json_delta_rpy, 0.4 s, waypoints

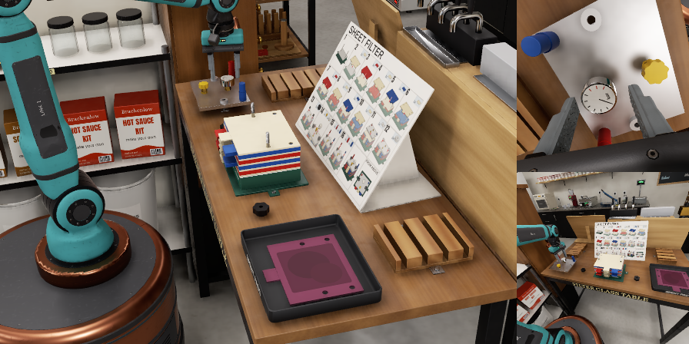R 536 61 79, 0 0 -100, -93 37 0, 56. Camera -73 -1692 897, 31 79 -52, 92 -39 -4

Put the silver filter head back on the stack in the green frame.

{"arm": {"position": {"x": 4.9, "y": -0.8, "z": -22.8}, "rotation": {"roll": 0.0, "pitch": 0.1, "yaw": 11.0}}}
